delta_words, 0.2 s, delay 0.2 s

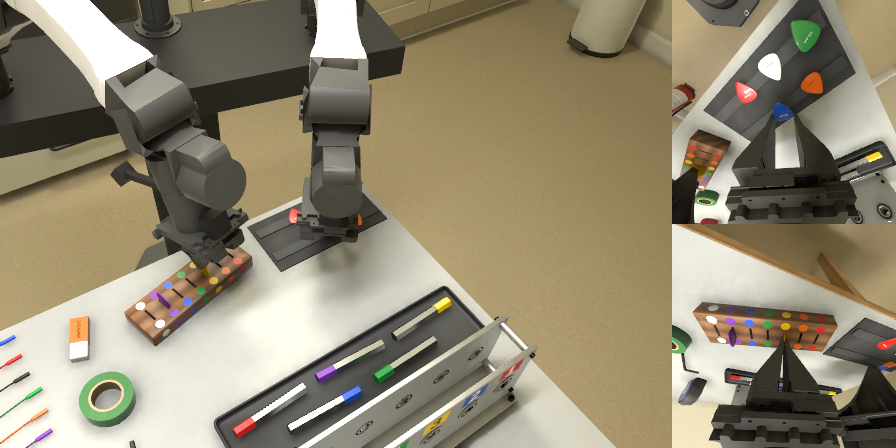R -147 666 499, 24 95 -20, 64 0 77, 1. L 29 675 589, -1 100 -7, 100 0 -2, 26. Camera 709, 5 76 65, 100 -6 0

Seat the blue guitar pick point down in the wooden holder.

R near 1 tipaway 0 open 15 L close 1
